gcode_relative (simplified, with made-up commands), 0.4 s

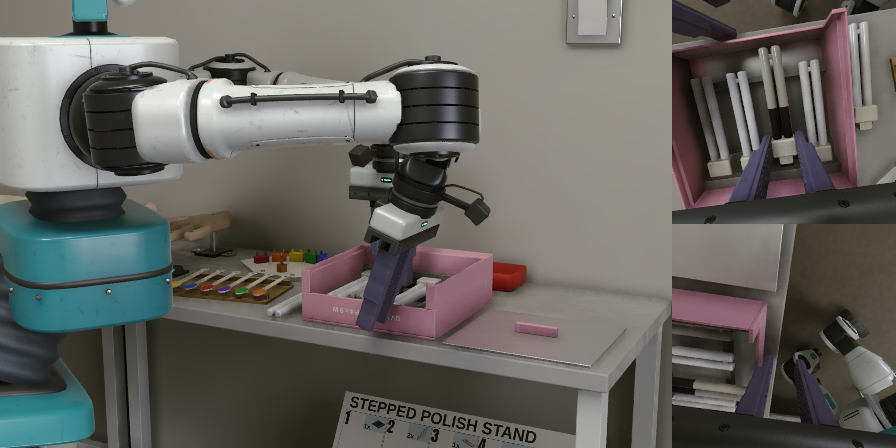R 405 -118 34, -18 29 -94, -84 -55 0, 30. L 519 21 46, 0 0 -100, -55 84 0, 32. Base. Camera -234 -1244 416, 45 87 -19, 89 -46 -1

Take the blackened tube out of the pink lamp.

T1 G91 G1 X-29.7 Y16.7 Z23.5 A-1.8 B-1.1 C10.0 S30.1
T2 G91 G1 X-0.8 Y-1.0 Z33.7 A-2.3 B3.8 C8.6 S0.0
